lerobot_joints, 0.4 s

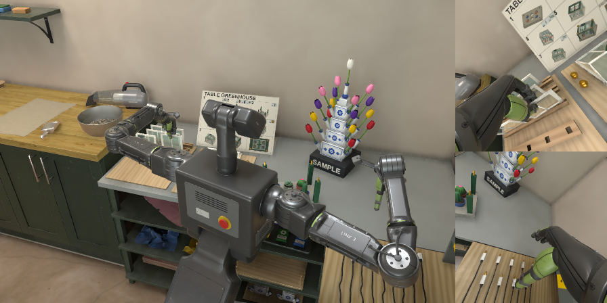R joints 90 105 -62 127 -88 78 -156, 332 -417 255, 0 0 -100, 100 0 0, 96, tips 15 -12 123, 21 106 124, 4 106 125, -13 107 122, -28 104 102. L joints 82 91 -82 81 86 -53 8, 448 617 131, 1 -1 -100, -96 -27 -1, 0, tips 15 -38 124, 23 -53 125, 7 -52 125, -9 -40 61, -21 -40 55. Torso joints 367. Base. Camera -782 -531 1065, 71 47 -53, 54 -84 -1
{"right_j1.pos": 90.4, "right_j2.pos": 104.7, "right_j3.pos": -62.4, "right_j4.pos": 126.5, "right_j5.pos": -87.8, "right_j6.pos": 78.4, "right_j7.pos": -156.2, "right_grip.pos": 100, "right_thumb_x.pos": 15.0, "right_thumb_y.pos": -12.0, "right_thumb_z.pos": 123.1, "right_index_x.pos": 21.1, "right_index_y.pos": 105.6, "right_index_z.pos": 124.2, "right_middle_x.pos": 4.0, "right_middle_y.pos": 106.3, "right_middle_z.pos": 125.3, "right_ring_x.pos": -12.5, "right_ring_y.pos": 106.7, "right_ring_z.pos": 121.6, "right_little_x.pos": -28.1, "right_little_y.pos": 104.4, "right_little_z.pos": 102.2, "left_j1.pos": 81.9, "left_j2.pos": 90.8, "left_j3.pos": -81.9, "left_j4.pos": 81.4, "left_j5.pos": 85.8, "left_j6.pos": -52.7, "left_j7.pos": 7.7, "left_grip.pos": 0, "left_thumb_x.pos": 15.3, "left_thumb_y.pos": -38.1, "left_thumb_z.pos": 123.8, "left_index_x.pos": 23.5, "left_index_y.pos": -53.0, "left_index_z.pos": 124.8, "left_middle_x.pos": 7.2, "left_middle_y.pos": -52.2, "left_middle_z.pos": 125.2, "left_ring_x.pos": -9.5, "left_ring_y.pos": -40.5, "left_ring_z.pos": 60.7, "left_little_x.pos": -20.8, "left_little_y.pos": -40.0, "left_little_z.pos": 54.8, "t1.pos": 367.2, "forward.pos": 0.0, "left.pos": 0.0, "turn_left.pos": 0.0}

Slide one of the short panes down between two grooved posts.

{"right_j1.pos": 90.4, "right_j2.pos": 104.6, "right_j3.pos": -62.4, "right_j4.pos": 126.5, "right_j5.pos": -87.8, "right_j6.pos": 78.4, "right_j7.pos": -156.2, "right_grip.pos": 100, "right_thumb_x.pos": 14.9, "right_thumb_y.pos": -12.0, "right_thumb_z.pos": 123.1, "right_index_x.pos": 21.1, "right_index_y.pos": 105.6, "right_index_z.pos": 124.3, "right_middle_x.pos": 3.9, "right_middle_y.pos": 106.3, "right_middle_z.pos": 125.3, "right_ring_x.pos": -12.6, "right_ring_y.pos": 106.7, "right_ring_z.pos": 121.6, "right_little_x.pos": -28.2, "right_little_y.pos": 104.3, "right_little_z.pos": 102.2, "left_j1.pos": 86.1, "left_j2.pos": 88.6, "left_j3.pos": -74.9, "left_j4.pos": 88.2, "left_j5.pos": 83.6, "left_j6.pos": -64.0, "left_j7.pos": 10.4, "left_grip.pos": 0, "left_thumb_x.pos": 16.1, "left_thumb_y.pos": -49.2, "left_thumb_z.pos": 119.9, "left_index_x.pos": 22.6, "left_index_y.pos": -49.0, "left_index_z.pos": 123.4, "left_middle_x.pos": 6.2, "left_middle_y.pos": -45.5, "left_middle_z.pos": 121.6, "left_ring_x.pos": -10.5, "left_ring_y.pos": -40.5, "left_ring_z.pos": 57.7, "left_little_x.pos": -20.8, "left_little_y.pos": -40.0, "left_little_z.pos": 52.8, "t1.pos": 367.2, "forward.pos": -0.1, "left.pos": 0.1, "turn_left.pos": 0.0}
